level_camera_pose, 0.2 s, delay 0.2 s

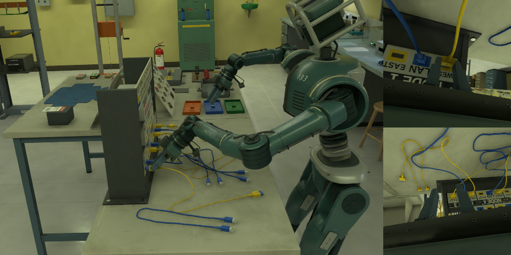R 71 558 1756, -56 82 -14, 25 1 -97, 35. L -155 644 1276, -71 71 -1, 1 -1 -100, 23. Base. Camera 1615, -1 37 93, 100 3 0
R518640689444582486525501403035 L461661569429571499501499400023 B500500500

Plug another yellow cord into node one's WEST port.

L457661569430571499500500400000
